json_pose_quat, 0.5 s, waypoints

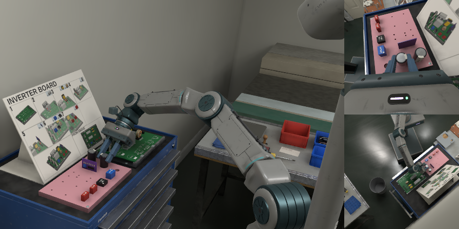R 708 16 35, -12 71 -69, 99 16 0, 29. Camera -254 813 723, 60 -71 -38, -73 -67 9
{"arm": {"position": [0.708, 0.016, 0.035], "rotation": [0.300, -0.596, -0.700, -0.253], "gripper": 0.029}}

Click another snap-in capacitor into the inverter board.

{"arm": {"position": [0.713, 0.011, 0.065], "rotation": [0.278, -0.669, -0.622, -0.298], "gripper": 0.000}}
